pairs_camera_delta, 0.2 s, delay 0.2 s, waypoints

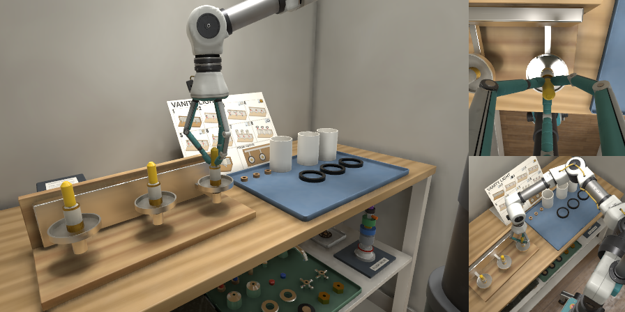R -50 9 683, 3 95 30, 99 -8 13, 11, tips 0 -10 197, 11 7 198, -11 7 198. Base. Camera 369, -3 -95 -30

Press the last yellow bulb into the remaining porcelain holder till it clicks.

position x=+1 y=+15 z=+4 grip=+29 thumb thumb_x=+0 thumb_y=+28 thumb_z=-13 index index_x=-37 index_y=-22 index_z=-21 middle middle_x=+37 middle_y=-22 middle_z=-21 | base forward=+0 left=+0 turn_left=+0.0
